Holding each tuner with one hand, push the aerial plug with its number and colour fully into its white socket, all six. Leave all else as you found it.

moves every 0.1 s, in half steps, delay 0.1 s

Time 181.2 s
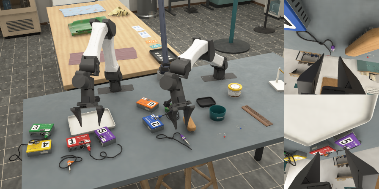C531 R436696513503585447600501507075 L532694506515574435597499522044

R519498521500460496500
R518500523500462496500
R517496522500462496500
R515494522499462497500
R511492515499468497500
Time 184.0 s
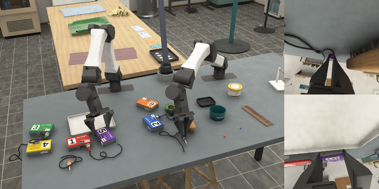C531 R447706513531583454584498554060 L534704500510573433599500514012

R499464491496500500490 L502482505
R506440492494496499500 L506454511
R509424495492490499500 L506422516
R526434511490480498500 L504394515495500502500
R545456528488470497500 L502382510490500502500
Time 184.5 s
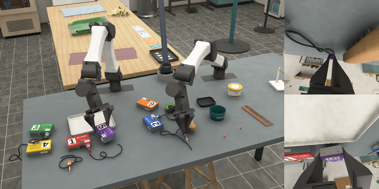C531 R448699514532584456583498556060 L536698503511575435599498514011

R557472540488462497500 L502378510485500500500
R560478543489460495500 L502386512481504498500
R561482546491458496500 L505410519486512498500
R565486547491458496500 L506436527493522497500
R565486547489458495500 L508458536499532497500
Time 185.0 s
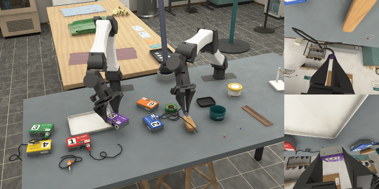C531 R460694524546580463563500578060 L537673506509568427599499511011

R563486546490458493500 L511472541502538496500
R561482546491460492500 L512478544504540495500
R561480546491460492500 L512480542502540494500
R559478549491458492500 L512480542502540496500
R558480549492458492500 L512480544502542496500
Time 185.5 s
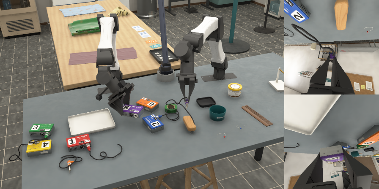C531 R475692536560577477534502594060 L539667515490569429598495481011

R558482549492458492500 L510480543502542494500
R559482549493458491500 L510484543501540494500
R559482551494460489500 L510488543501540494500
R559482551494460489500 L511490546502540494500
R560480552494460489500 L511492546501540494500
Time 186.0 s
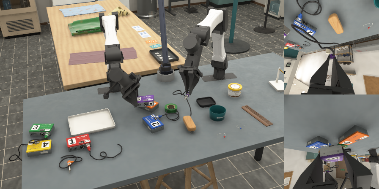C531 R488689549568573496499505600060 L542665526470572438585491448011

R560478552494460489500 L513494547501540494500
R562478553494460489500 L514498548501542494500
R560480552497460488500 L517498546499540493500
R562480553497460488500 L516498548499540493500
R561480550498460488500 L516498550499540493500
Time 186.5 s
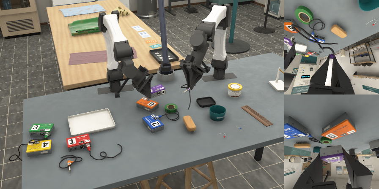C531 R501686562570569518467509594060 L545664537455575452562488423011

R562480548499460487500 L514498549498542495500
R560482548499460487500 L514500549498542495500
R558484549499460487500 L512502549496542494500
R558484549499460487500 L512502549496540494500
R556484546501462487500 L512502549496540494500
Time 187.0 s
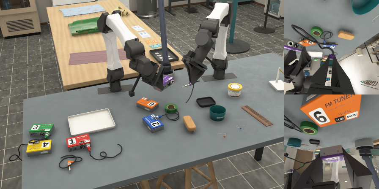C531 R514684575565564542438513577060 L548665549445577468531484406011

R555484543501462487500 L514502549496540494500
R548486536503468488500 L514504549495540496500
R537488527502478490500 L514506549495540496500
R523490517 L514506549495542496500
R515490506502496494500 L514504549495542496500
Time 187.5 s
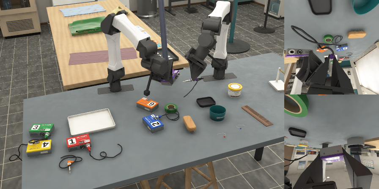C531 R523682584554560559419517557060 L551666560441579485497480402011

L514504549494540498500
L514506548494540498500
L514508548493540497500
L515510546493540497500
L514510548494540499500
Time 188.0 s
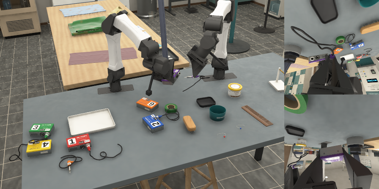C531 R524682585553560560418517555060 L554668572442581502463476410011

L510508548494540499500
L498506545494532499500
L487506540496522500500
L481506535497512501500
L481504524
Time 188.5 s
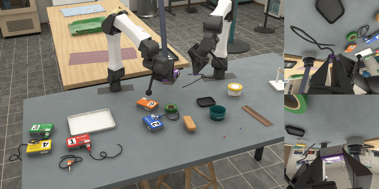C531 R524682585553560560418517555060 L555670583445583514439472426011

L488502512
L494500504
hold
hold
hold
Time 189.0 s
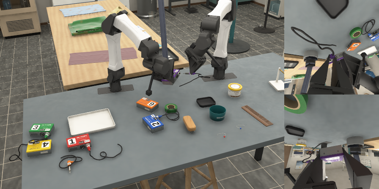C531 R524682585553560560418517555060 L552671586445582515437472427011

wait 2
L495500502500500500500
L489502506503502503500
L481504509505502504500
L476508511505500504500
L474508515
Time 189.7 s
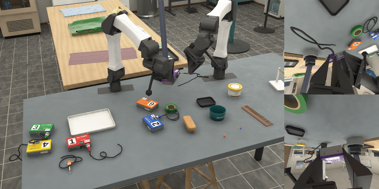C531 R524682585553560560418517555060 L550671587444581517437472427011

L477508514501500503500
L482504512499500502500
L487502510
hold
R508490501501500494500
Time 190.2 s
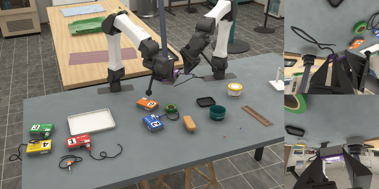C531 R524682585553560560418516555060 L546673590443581517438472427011

L497500503
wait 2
R517486492498500488500 L492498509503502503500
R526480481494502482500 L484496517506506507500
R544466464487504470500 L467492536513510514500
R563450444477506457500 L448488556521514522500
R584432425469506445500 L431484575527520529500
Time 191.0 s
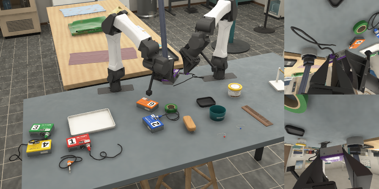C531 R525682585554559560418518555060 L545673591443580518438472427011

R603416407461504433500 L419478594533524534500
R624396388450504418500 L408470613541532541500
R645374369441504403500 L399462629547538548500
R655356355435504394500 L394456640551540552500
R661344347428502389500 L395452644555542554500
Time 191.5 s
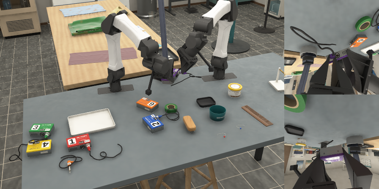C531 R525680585555558560420518557060 L541673594441578521437473427011

R659342346426502388500 L401450640555542554500
R659346348427502391500 L403452635
R645368364433502402500 L413458617548538546500
R629392381443502415500 L423464598539532541500
R615416399453502428500 L435470581532526533500
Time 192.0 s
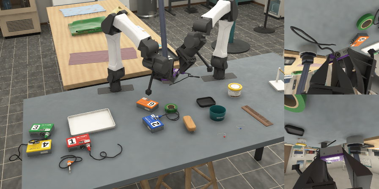C531 R525680585555558560420518557060 L540673595441578521438472427011

R599438416462502440500 L446476564525520528500
R580458434470500452500 L460480548517516520500
R560474452479500467500 L472486529509512515500
R536488472489500480500 L486492513503506508500
R510498491498500495500 L498496499497502501500
R485506515506498507500 L513498484492496494500
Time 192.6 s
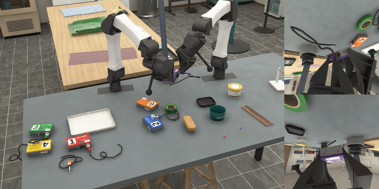C531 R525681585554559560419518555060 L541674594442580519438472427011

R466510533513498516500 L524500475487492490500
R481502518508500508500 L512498488492498494500
R501492503502502496500 L500496500498502499500
R506492501501502494500 L499498502500502500500
hold
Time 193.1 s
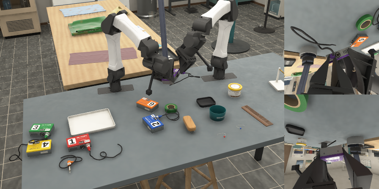C531 R524681585554560560419518556060 L541673593443580518438472427011

hold
L501498498
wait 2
L501498498500500500533
hold
L500498500
hold
